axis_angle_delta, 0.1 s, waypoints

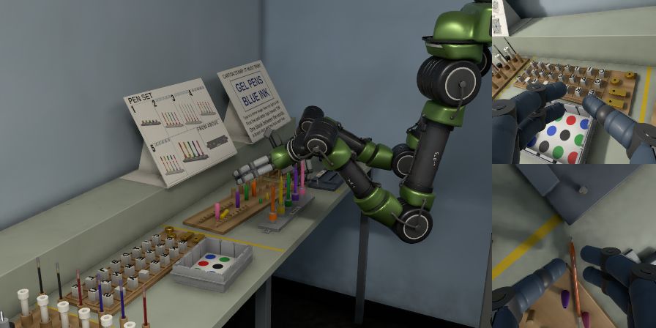R 583 -80 887, -4 2 -100, -83 56 5, 14, tips 0 -16 146, 12 15 147, -12 16 147. L 540 463 1070, 77 49 -42, 37 -87 -34, 15, tips 0 17 146, 12 -16 146, -12 -16 147. Base. Camera -95 1711 1545, 42 -85 -30, -90 -44 0

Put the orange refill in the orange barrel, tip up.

right position: 0.0 0.0 -1.4; rotation: -0.22 0.85 -0.48 0.2; gripper: 1.5; thumb: 0.0 0.0 0.0; index: 0.0 0.1 0.0; middle: 0.0 0.0 0.0
left position: 0.0 0.1 0.0; rotation: -0.60 0.74 -0.30 0.6; gripper: 1.6; thumb: 0.0 0.0 0.0; index: 0.0 0.0 0.1; middle: 0.0 0.0 0.0
base: 0.0 0.0 0.0
